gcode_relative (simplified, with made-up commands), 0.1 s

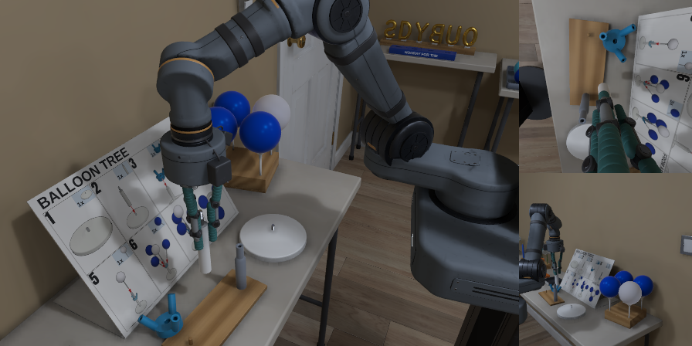R 521 221 952, 0 1 -100, 83 55 1, 21. Base. Camera 247 729 1440, 26 -81 -53, -95 -30 -1

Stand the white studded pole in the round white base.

G91 G1 X-4.1 Y-23.3 Z2.0 A0.1 B0.2 C4.4 S12.5
